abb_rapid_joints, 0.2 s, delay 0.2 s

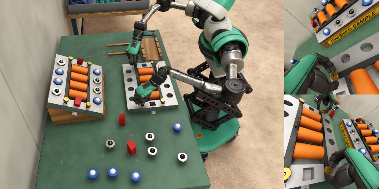R joints 103 38 -93 98 89 -51 3, 546 -8 58, 1 -1 -100, 53 85 0, 23, tips 15 29 124, 24 67 125, 6 67 125, -10 42 57, -22 42 52. L joints 83 78 -70 115 59 -66 50, 541 335 58, 1 0 -100, -99 -15 -1, 27, tips 16 -26 124, 24 -68 126, 7 -68 125, -10 -41 65, -21 -39 59. Torso joints 187. Base. Camera 657 1311 1061, -8 -71 -70, -99 12 0
T_ROB_R: MoveAbsJ [103.4,37.5,-93.0,98.3,88.9,-51.1,3.3], vmax, fine, tool0;
T_ROB_R: g_MoveTo 22.9;
T_ROB_R: Set_thumb [15.3,28.9,124.1];
T_ROB_R: Set_index [24.0,67.1,124.9];
T_ROB_R: Set_middle [6.1,66.6,124.6];
T_ROB_R: Set_ring [-9.7,41.6,57.1];
T_ROB_R: Set_little [-22.3,41.7,51.6];
T_ROB_L: MoveAbsJ [82.5,78.4,-70.3,114.9,59.5,-66.4,49.7], vmax, fine, tool0;
T_ROB_L: g_MoveTo 26.8;
T_ROB_L: Set_thumb [15.5,-25.9,124.3];
T_ROB_L: Set_index [23.9,-67.5,125.8];
T_ROB_L: Set_middle [6.7,-68.0,125.2];
T_ROB_L: Set_ring [-9.6,-40.7,64.8];
T_ROB_L: Set_little [-21.0,-39.2,59.2];
Set_torso [187.5];
Set_base [0.0,0.0,0.0];

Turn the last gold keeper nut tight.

T_ROB_R: MoveAbsJ [94.7,25.3,-80.4,72.5,114.0,-75.7,-61.4], vmax, fine, tool0;
T_ROB_R: g_MoveTo 20.1;
T_ROB_R: Set_thumb [15.3,31.7,124.6];
T_ROB_R: Set_index [24.0,68.2,124.9];
T_ROB_R: Set_middle [6.1,66.7,124.5];
T_ROB_R: Set_ring [-9.7,40.6,66.1];
T_ROB_R: Set_little [-21.3,38.7,59.7];
T_ROB_L: MoveAbsJ [86.2,63.3,-73.3,110.0,47.7,-100.4,95.8], vmax, fine, tool0;
T_ROB_L: g_MoveTo 5.8;
T_ROB_L: Set_thumb [14.5,-30.9,124.3];
T_ROB_L: Set_index [23.9,-61.5,125.8];
T_ROB_L: Set_middle [6.7,-63.0,125.2];
T_ROB_L: Set_ring [-9.6,-40.3,65.4];
T_ROB_L: Set_little [-21.2,-39.4,58.6];
